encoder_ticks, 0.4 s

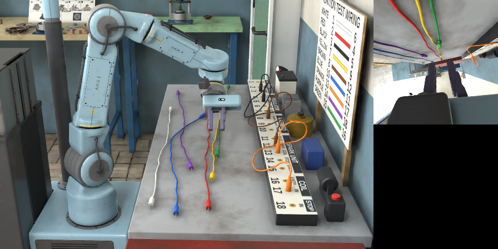R joints -41 7 -26 115 -70 93 -83, 421 -27 70, -1 -71 -70, 100 -5 4, 21. Torso joints 276. Base. Camera 412 -1302 597, -5 92 -38, 100 4 -1
1587,2123,1756,3354,1256,3105,1099,21,276,0,0,2048

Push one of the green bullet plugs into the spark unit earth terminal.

1587,2140,1761,3383,1246,3078,1107,21,276,0,0,2048
